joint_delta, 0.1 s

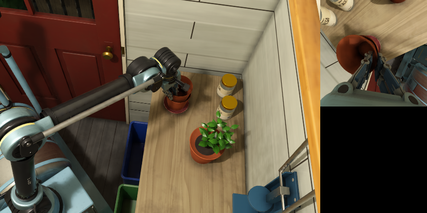R joints -91 15 103 -2 80 91, 257 705 153, 2 18 -98, 0 -98 -18, 13. Camera 727 175 1274, -34 35 -87, 62 78 7

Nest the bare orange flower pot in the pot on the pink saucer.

R500499499501500500516
